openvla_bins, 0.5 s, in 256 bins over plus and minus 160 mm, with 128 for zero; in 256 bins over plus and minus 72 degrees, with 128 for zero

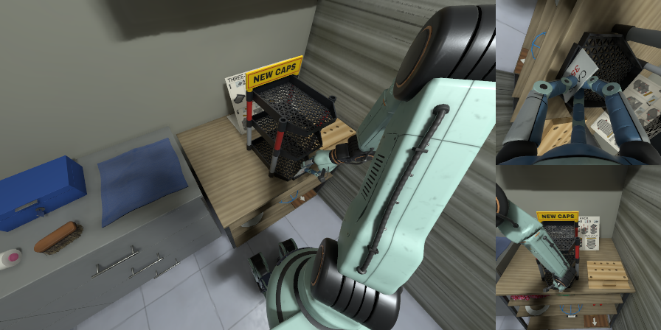R 262 11 746, -41 26 88, -49 -87 3, 2, tips 0 -11 147, 6 6 146, -6 5 146. Base. Camera 691, 0 -57 -82

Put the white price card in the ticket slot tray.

124 133 133 135 137 123 0 128 128 128 128 128 128 128 128 128 128 128 128
